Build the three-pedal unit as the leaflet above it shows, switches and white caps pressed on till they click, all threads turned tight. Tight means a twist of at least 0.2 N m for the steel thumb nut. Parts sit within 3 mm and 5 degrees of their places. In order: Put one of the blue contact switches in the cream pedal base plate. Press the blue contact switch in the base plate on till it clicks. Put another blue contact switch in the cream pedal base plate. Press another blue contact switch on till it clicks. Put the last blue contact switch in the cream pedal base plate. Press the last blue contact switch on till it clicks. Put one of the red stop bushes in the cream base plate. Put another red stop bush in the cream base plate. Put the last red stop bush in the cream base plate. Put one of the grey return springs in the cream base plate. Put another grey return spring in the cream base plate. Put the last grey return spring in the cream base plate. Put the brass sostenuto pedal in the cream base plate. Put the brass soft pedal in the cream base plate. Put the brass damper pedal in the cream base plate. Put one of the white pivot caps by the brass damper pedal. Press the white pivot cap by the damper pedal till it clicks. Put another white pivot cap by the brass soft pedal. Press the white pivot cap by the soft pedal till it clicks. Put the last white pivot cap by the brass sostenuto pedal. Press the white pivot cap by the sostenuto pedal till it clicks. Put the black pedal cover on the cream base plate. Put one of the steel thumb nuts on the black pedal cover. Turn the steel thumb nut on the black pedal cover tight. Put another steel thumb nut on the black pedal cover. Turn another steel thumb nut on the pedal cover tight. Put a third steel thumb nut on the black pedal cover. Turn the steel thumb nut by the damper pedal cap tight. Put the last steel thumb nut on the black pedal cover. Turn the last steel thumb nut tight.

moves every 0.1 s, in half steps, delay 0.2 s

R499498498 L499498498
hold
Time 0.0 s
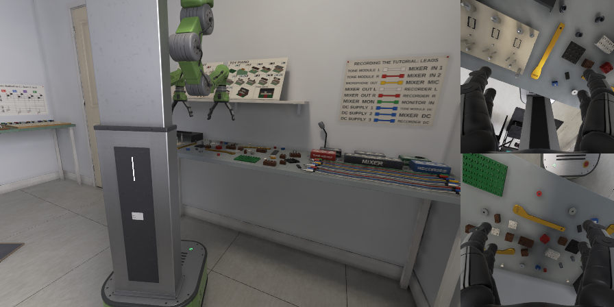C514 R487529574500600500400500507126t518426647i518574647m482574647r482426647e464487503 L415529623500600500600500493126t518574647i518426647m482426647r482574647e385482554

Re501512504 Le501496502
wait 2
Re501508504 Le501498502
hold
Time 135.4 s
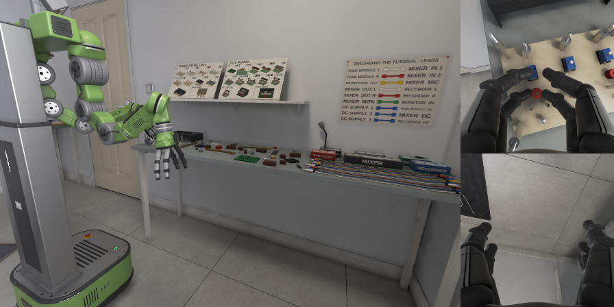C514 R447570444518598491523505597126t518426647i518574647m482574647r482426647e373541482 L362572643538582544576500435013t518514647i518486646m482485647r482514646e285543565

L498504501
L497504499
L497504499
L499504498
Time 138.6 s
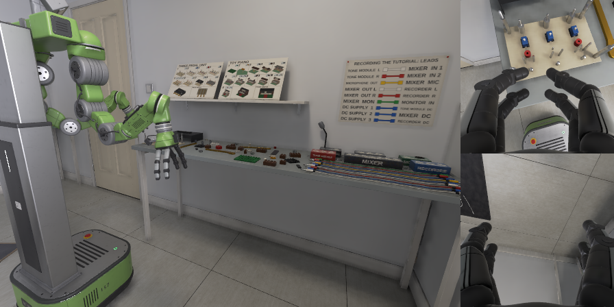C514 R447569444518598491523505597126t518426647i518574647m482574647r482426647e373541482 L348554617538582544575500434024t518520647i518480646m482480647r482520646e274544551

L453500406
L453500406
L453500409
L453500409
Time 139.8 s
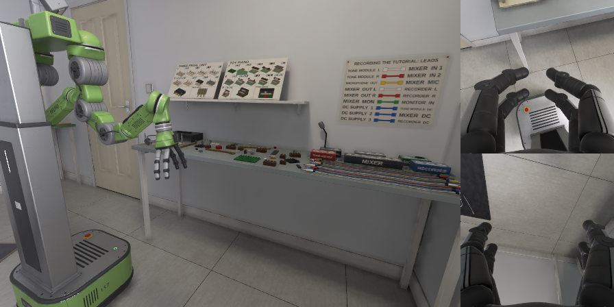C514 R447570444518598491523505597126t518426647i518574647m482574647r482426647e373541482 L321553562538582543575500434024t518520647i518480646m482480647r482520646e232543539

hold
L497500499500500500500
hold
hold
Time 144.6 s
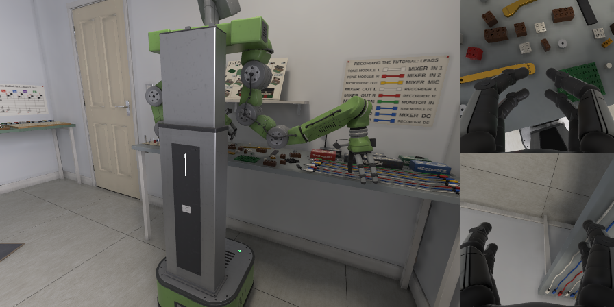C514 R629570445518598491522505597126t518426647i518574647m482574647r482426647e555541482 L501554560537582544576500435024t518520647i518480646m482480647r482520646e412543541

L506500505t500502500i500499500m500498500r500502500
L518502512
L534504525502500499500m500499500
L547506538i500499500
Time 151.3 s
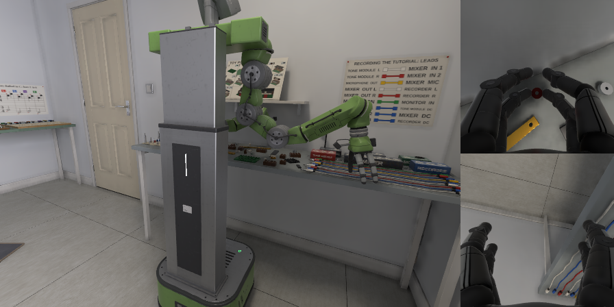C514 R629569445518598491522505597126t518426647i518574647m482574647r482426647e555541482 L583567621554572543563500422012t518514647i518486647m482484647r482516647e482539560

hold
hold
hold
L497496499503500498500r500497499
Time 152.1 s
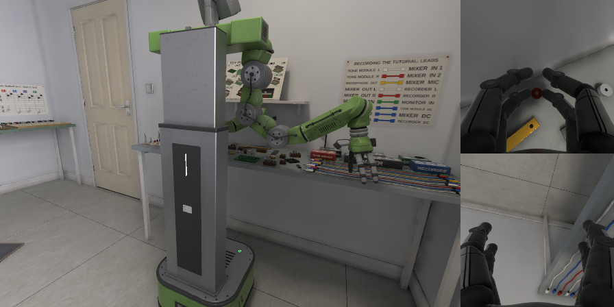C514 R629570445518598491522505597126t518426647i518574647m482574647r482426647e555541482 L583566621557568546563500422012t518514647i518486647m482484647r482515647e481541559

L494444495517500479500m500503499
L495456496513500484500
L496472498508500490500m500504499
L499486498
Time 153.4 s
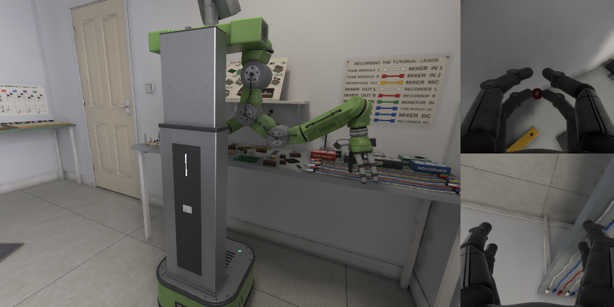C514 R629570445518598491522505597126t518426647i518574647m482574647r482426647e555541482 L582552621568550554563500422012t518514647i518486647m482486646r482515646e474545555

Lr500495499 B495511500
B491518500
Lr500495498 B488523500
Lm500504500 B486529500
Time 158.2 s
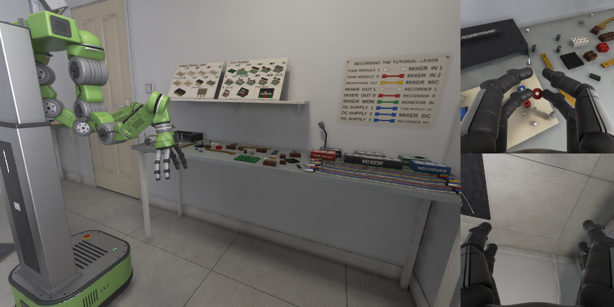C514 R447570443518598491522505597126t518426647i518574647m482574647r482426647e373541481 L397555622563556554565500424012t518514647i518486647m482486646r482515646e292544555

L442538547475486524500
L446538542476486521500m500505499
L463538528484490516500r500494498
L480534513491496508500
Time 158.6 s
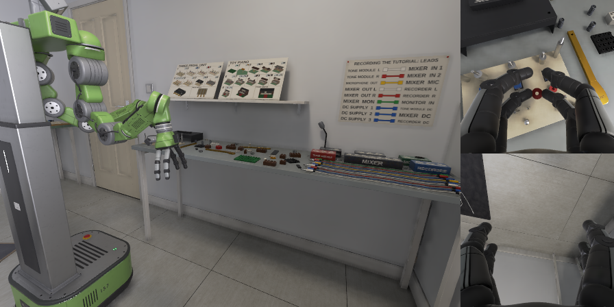C514 R447570443518598491522505597126t518426647i518574647m482574647r482426647e373541481 L386562630548573549571500430012t518514647i518486647m482486646r482515647e295540561

L491528504m500505498r500494498
L496518501
L498510497
hold
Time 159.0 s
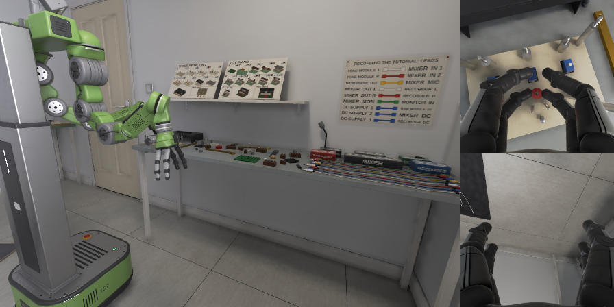C514 R447570443518598491522505597126t518426647i518574647m482574647r482426647e373541481 L379571636538582543575500434012t518514647i518486647m482485647r482515647e295539564

hold
hold
L496500501
hold
L496502501
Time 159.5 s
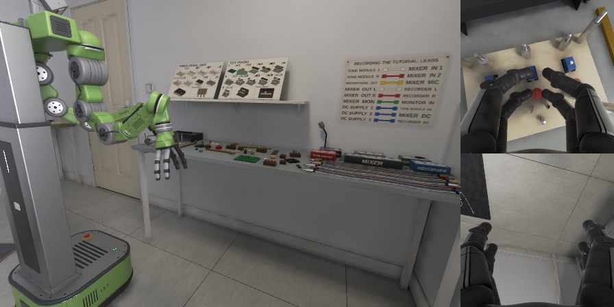C514 R447570443518598491522505597126t518426647i518574647m482574647r482426647e373541481 L379572635538582543575500434012t518514647i518486647m482485647r482515647e295539564

L497502499
L499504498
L499504498
L497504499
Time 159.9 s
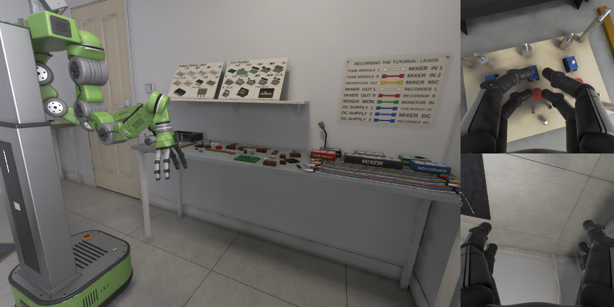C514 R447570443518598491522505597126t518426647i518574647m482574647r482426647e373541481 L379573636538582543575500434012t518514647i518486647m482485647r482515647e295540564

L497506499
L497508499
L497508499
L497506499
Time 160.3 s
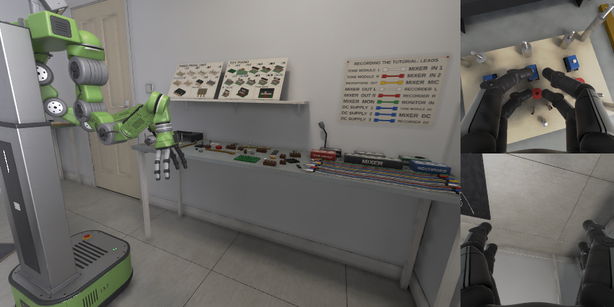C514 R447570443518598491522505597126t518426647i518574647m482574647r482426647e373541481 L379574636538582543575500434012t518514647i518486647m482485647r482515647e295540564

hold
Lr500493497
hold
hold
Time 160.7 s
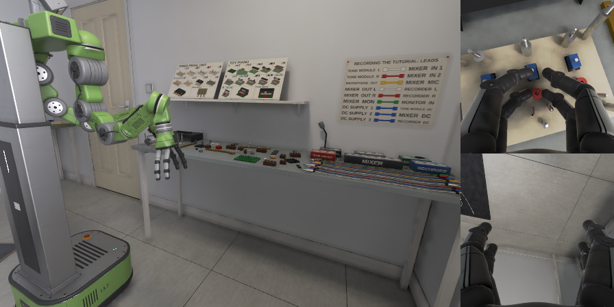C514 R447570443518598491522505597126t518426647i518574647m482574647r482426647e373541481 L379576636538582543575500434012t518514647i518486647m482485647r482515647e294540564

Lm500506498
Lr500494498
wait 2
Lt500505500i500494500m500500498r500500498
Lt500506500m500499498r500501498
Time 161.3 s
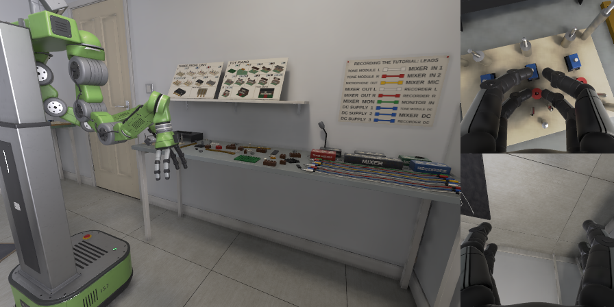C514 R447570443518598491522505597126t518426647i518574647m482574647r482426647e373541481 L379576636538582543575500434012t518514647i518486647m482485647r482514646e294540564

Lm500498498r500502499
Lm500498499r500502500
Lm500497501r500503501
Lm500497502r500503501
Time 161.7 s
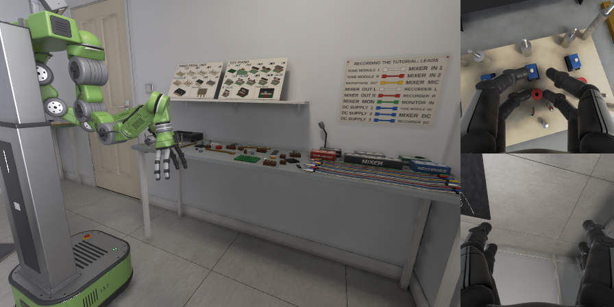C514 R447570443518598491522505597126t518426647i518574647m482574647r482426647e373541481 L379576636538582543575500434023t518520647i518481647m482484645r482516645e294540564

L497494499r500503501
L497488499
L497482499
L497478499
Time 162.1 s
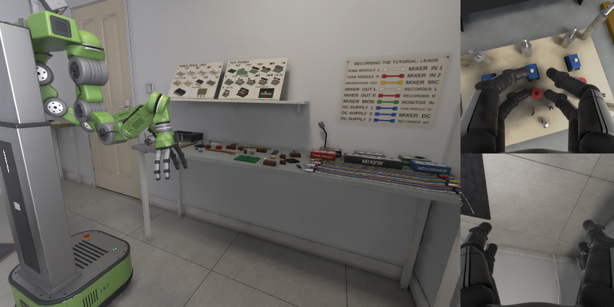C514 R447570443518598491522505597126t518426647i518574647m482574647r482426647e373541481 L379575636538582543575500434024t518520647i518480647m482480646r482519646e294540564

L497476499
L499476498
L499470498
L497454499
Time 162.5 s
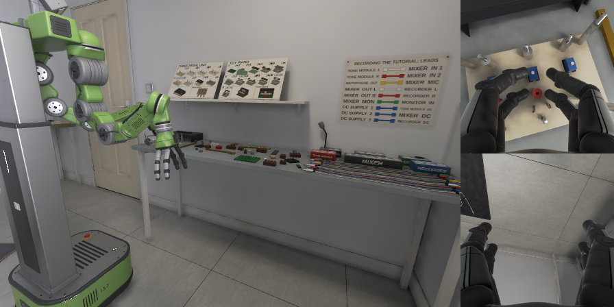C514 R447570443518598491522505597126t518426647i518574647m482574647r482426647e373541481 L379571636538582543575500434024t518520647i518480647m482480647r482520646e295539564

L497440499
L499438498
L499446498
L499464498
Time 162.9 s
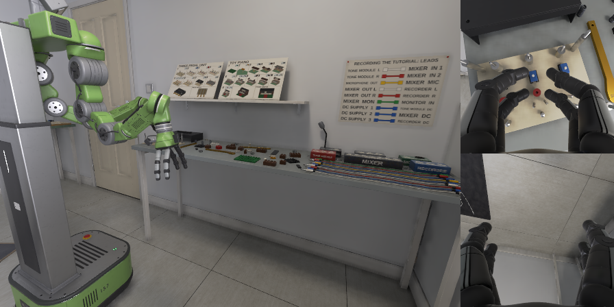C514 R447570443518598491522505597126t518426647i518574647m482574647r482426647e373541481 L379561636538582543575500434024t518520647i518480647m482480647r482520646e296537565

L498480501
hold
L497496499
hold
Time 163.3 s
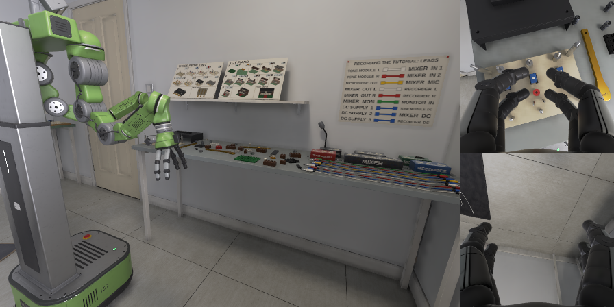C514 R447570443518598491522505597126t518426647i518574647m482574647r482426647e373541481 L379554636538582543575500434024t518520647i518480647m482480647r482520646e298534567

hold
B500499500
B501496500
B502492500
B503488500
B503483500
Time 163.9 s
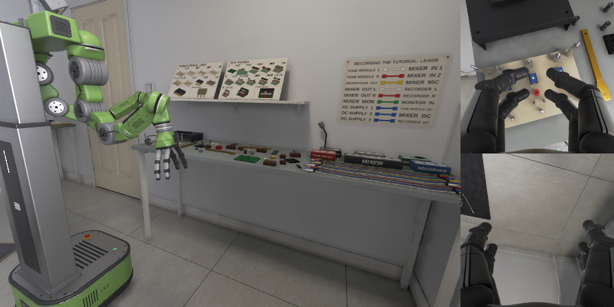C514 R447569443518598491522505597126t518426647i518574647m482574647r482426647e374541480 L379554636538582543575500434024t518520647i518480647m482480647r482520646e299533566

B504479500
B505475500
B506471500
B507467499
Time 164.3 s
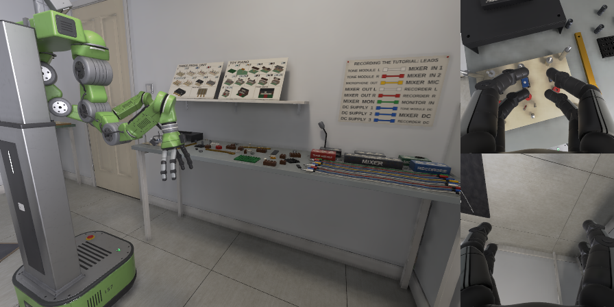C514 R454569442518598491522505597126t518426647i518574647m482574647r482426647e381541479 L386554634538582543575500434024t518520647i518480647m482480647r482520646e306533565

B508464499
B509460500
B509456500
B510453500
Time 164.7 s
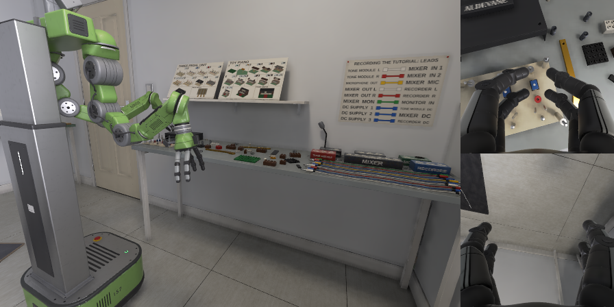C514 R468569438518598491522505597126t518426647i518574647m482574647r482426647e394541476 L400554631538582543575500434024t518520647i518480647m482480647r482520646e319533562

B510451500
B511448500
B511445499
B512443499
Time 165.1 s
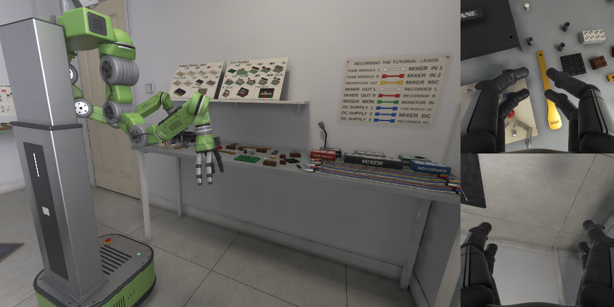C514 R485569434518598491522505597126t518426647i518574647m482574647r482426647e414541471 L417554627538582543575500434024t518520647i518480647m482480647r482520646e339533557

B512441500
B513439500
B513438499
B514437499
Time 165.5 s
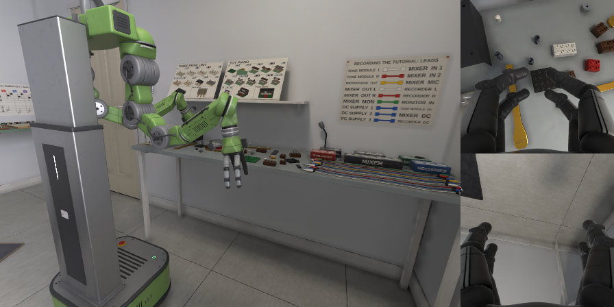C514 R512570428518598491522505597126t518426647i518574647m482574647r482426647e438541465 L444554620538582543575500434024t518520647i518480647m482480647r482520646e363533551

B514436500
B514434500
B513434499
B513434499
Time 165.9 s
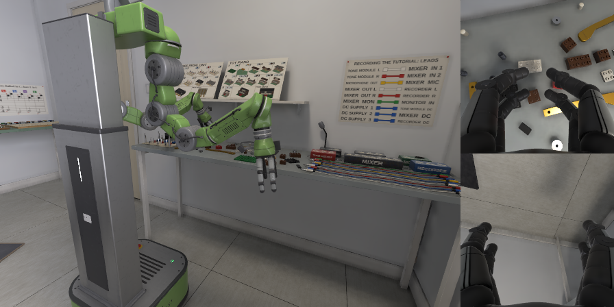C514 R535570422518598491523505597126t518426647i518574647m482574647r482426647e465541459 L468554615538582543575500434024t518520647i518480647m482480647r482520646e390533545

B514435500
B514435500
B514435499
B513436499
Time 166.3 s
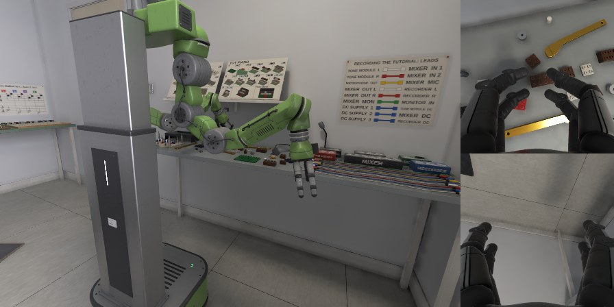C514 R567570414518598491523505597126t518426647i518574647m482574647r482426647e493541452 L500554607538582543575500434024t518520647i518480647m482480647r482520646e419533538

B513438500
B513440500
B513441500
B512443499
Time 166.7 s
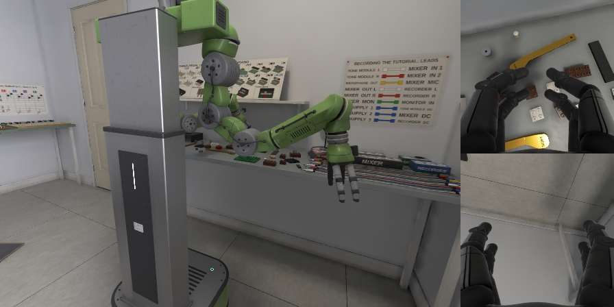C514 R594570408518598491523505597126t518426647i518574647m482574647r482426647e521541445 L528554600538582543575500434024t518520647i518480647m482480647r482520646e446533532

B511446499
B511449500
B510451500
B509454500
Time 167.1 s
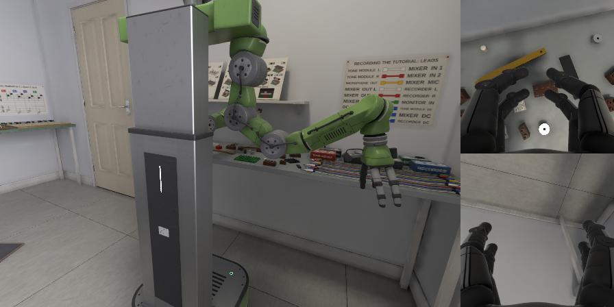C514 R619570401518598491523505597126t518426647i518574647m482574647r482426647e545541440 L552554595538582543575500433024t518520647i518480647m482480647r482520646e471533526

B509457500
B509461500
B508464499
B506468499
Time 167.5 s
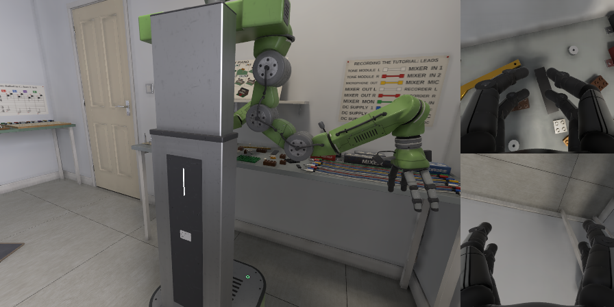C514 R639570397518598491523505597126t518426647i518574647m482574647r482426647e565541435 L572554590538582543575500434024t518520647i518480647m482480647r482520646e490533521

B506472500
B505476500
B504480500
B503484500
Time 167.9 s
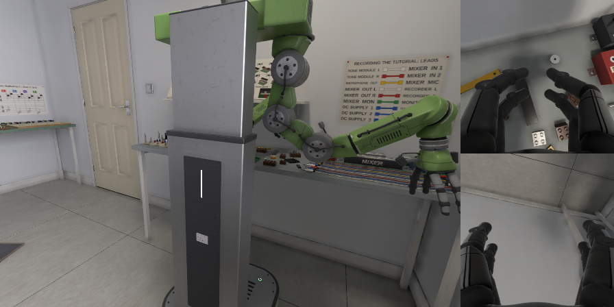C514 R651570393518598490523505597126t518426647i518574647m482574647r482426647e579541431 L585554587538582543575500433024t518520647i518480647m482480647r482520646e504533518

B503488500
B502492500
hold
hold
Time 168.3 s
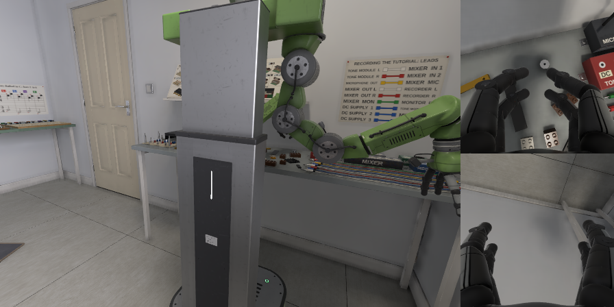C514 R660570391518598491523505597126t518426647i518574647m482574647r482426647e586541430 L594554584538582543575500433024t518520647i518480647m482480647r482520646e512533516

hold
L487498502500498500500m500499500
L477500509500496500500
L458502516500494500500
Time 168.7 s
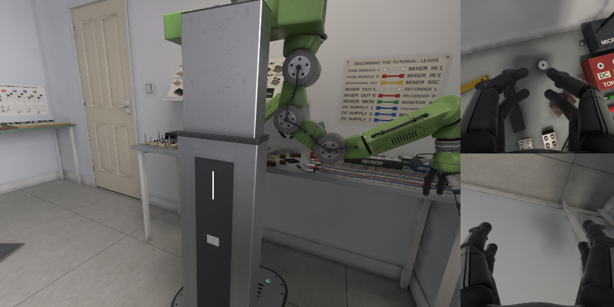C514 R660569391518598491523505597126t518426647i518574647m482574647r482426647e587541429 L594554584538582543575500433024t518520647i518480647m482480647r482520646e513533516

L436504524498490501500
L413504532498486501500
L399504537498484501500
L396504539498484501500
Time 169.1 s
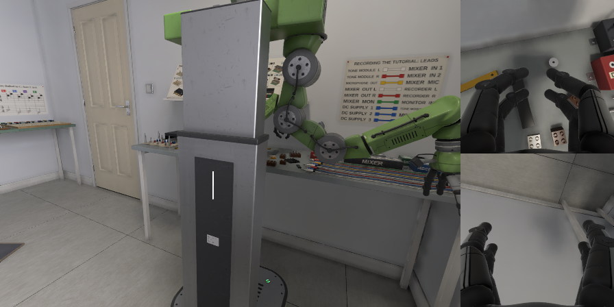C514 R661570391518598491523505597126t518426647i518574647m482574647r482426647e587541429 L586555588536582544578500437024t518520647i518480647m482479647r482520646e508535516

L396504539499484503500
L396506539499482503500
L396506539498482501500
L396506539498482501500
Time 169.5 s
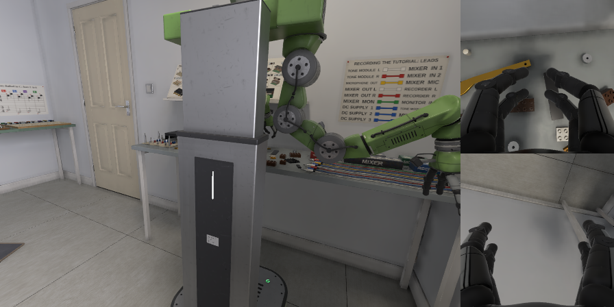C514 R660569391518598491523505597126t518426647i518574647m482574647r482426647e587541429 L564556597531583547584499446024t518520647i518480647m482479647r482520646e499539516

L396504539498484501500
L396504539498484501500
L396506539498482504500
L396506539498482504500
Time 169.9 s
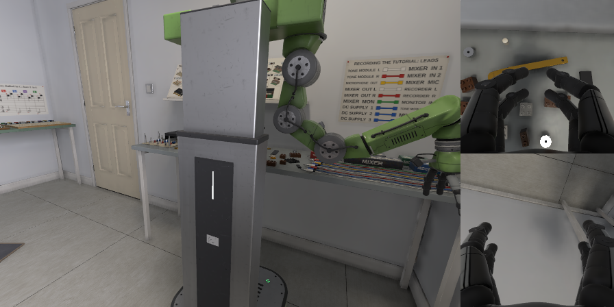C514 R660570391518598491523505597126t518426647i518574647m482574647r482426647e587541429 L542557606524583550590499457024t518520647i518480647m482479647r482520646e491541517

L396506539498482501500
L395504538498482501500
L395504538498484501500
L396504539498484501500
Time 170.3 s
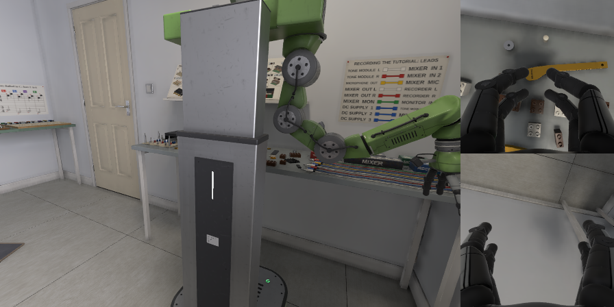C514 R660570391518598491523505597126t518426647i518574647m482574647r482426647e587541429 L520559614517585551595499469024t518520647i518480647m482479647r482520646e484541519

L396504539498482501500
L396506539498482501500
L395506538500484500500
L397504536501484502500
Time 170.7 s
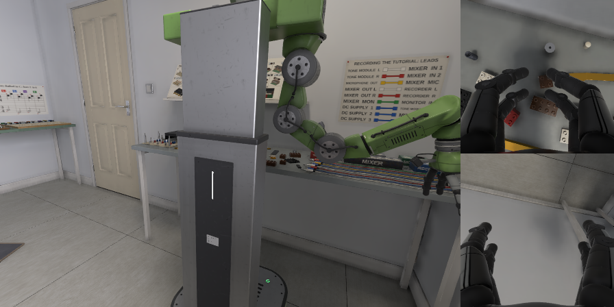C514 R660569391518598491523505597126t518426647i518574647m482574647r482426647e587541429 L498560623511585551598499481024t518520647i518480647m482479647r482520646e478540523

L397504536499482503500
L398504538498482501500
L401504536498484501500
L409506533500486500500
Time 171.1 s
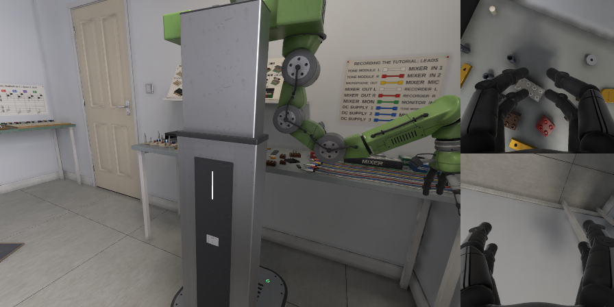C514 R660569391518598491523505597126t518426647i518574647m482574647r482426647e587541429 L476561632504586551600500493024t518520647i518480647m482479647r482520646e472538529

L420508528500488500500
L443514519500490500500
L468520510501494502500
L488520503
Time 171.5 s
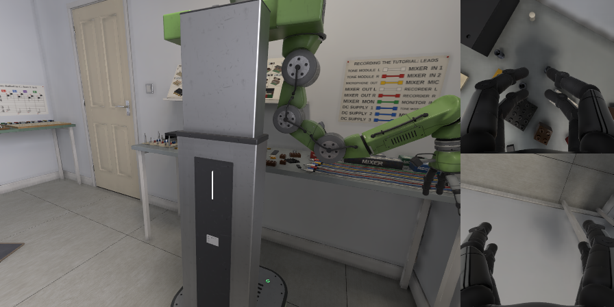C514 R660569391518598491523505597126t518426647i518574647m482574647r482426647e587541429 L456563640499587550600499504024t518520647i518480647m482479647r482520646e465534536

L497514499
L501508497
hold
hold
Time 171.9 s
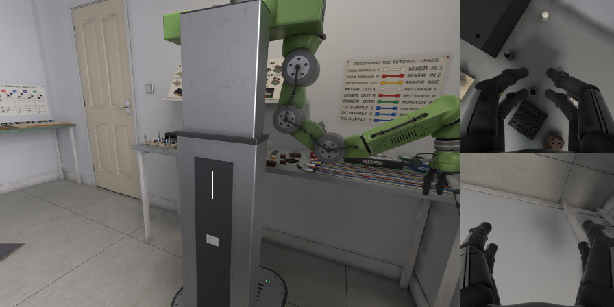C514 R660569391518598491523505597126t518426647i518574647m482574647r482426647e587541429 L452567642497587550600500506024t518520647i518480647m482479647r482520646e464534537

hold
hold
L502500499
hold
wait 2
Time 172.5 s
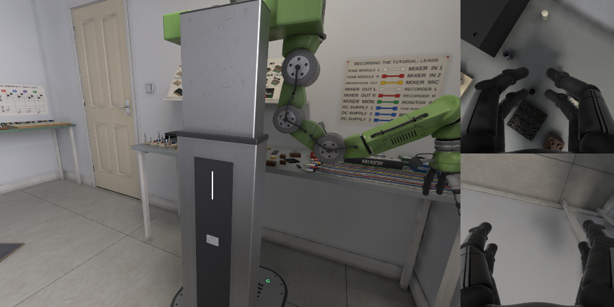C514 R660569391518598491523505597126t518426647i518574647m482574647r482426647e587541429 L452568641497586550600500506024t518520647i518480647m482479647r482520646e464535537

L499498498500496500500
L496498498500490500500
L493498497500480500500
L492500498500474500500
L490500500500470500500
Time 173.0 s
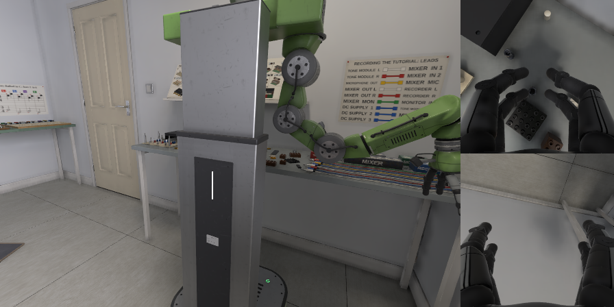C514 R660569391518598491523505597126t518426647i518574647m482574647r482426647e587541429 L452568641494586550599500512024t518520647i518480647m482479647r482520646e464535537

L489500498500466500500
L491506497500470500500
L493516497500480500500
L496528498500490500500
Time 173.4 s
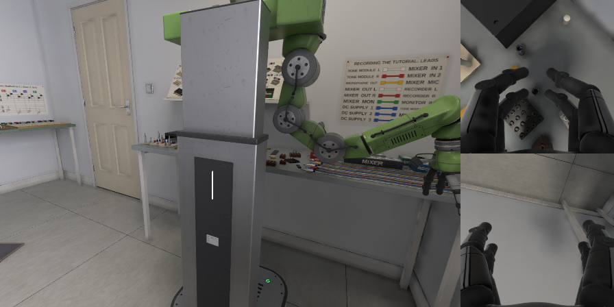C514 R660569391518598491523505597126t518426647i518574647m482574647r482426647e587541429 L449568641483587547594500534024t518520647i518480647m482479647r482520646e466535538

L498534497500496500500
L499528498
L499518498
L499508498
